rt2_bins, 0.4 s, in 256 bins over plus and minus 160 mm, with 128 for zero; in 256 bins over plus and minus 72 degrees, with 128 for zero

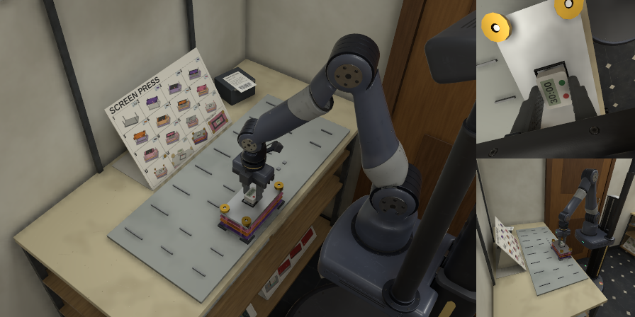R 414 105 111, 0 0 -100, -100 0 0, 33. Base. Camera -94 852 1153, 42 -57 -71, -80 -60 -1

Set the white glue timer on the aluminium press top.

0 129 128 121 128 128 128 198 128 128 128
